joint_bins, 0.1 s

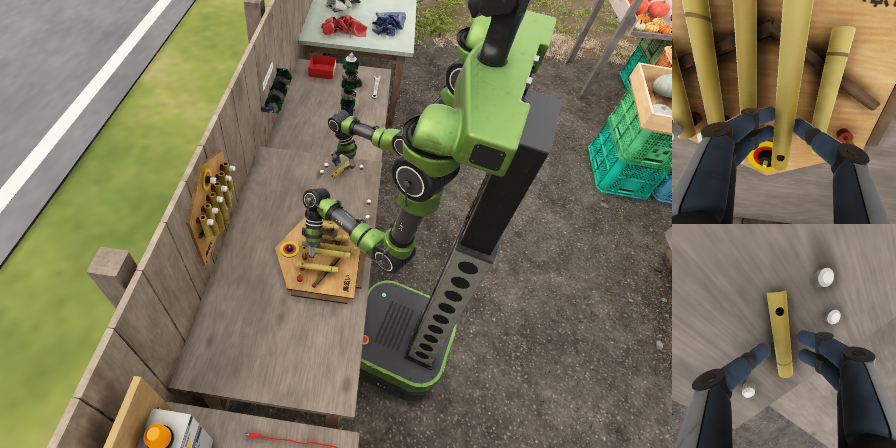R joints 15 17 63 -1 -110 -2, 518 -339 843, 18 -4 -98, 96 -23 19, 29, tips 0 -24 145, 12 22 146, -12 23 146. L joints -20 -2 92 -31 -111 -59, 410 151 874, 1 -5 -100, -30 95 -5, 16, tips 0 17 145, 12 -16 146, -12 -16 146. Torso joints 773. Base. Camera -8 969 2225, 23 -57 -79, -90 -43 4

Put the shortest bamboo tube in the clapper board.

128 138 107 128 131 128 59 128 128 128 128 128 128 128 128 128 128 128 127 128 129 129 2 128 128 128 128 128 128 128 128 128 128 128 128 128
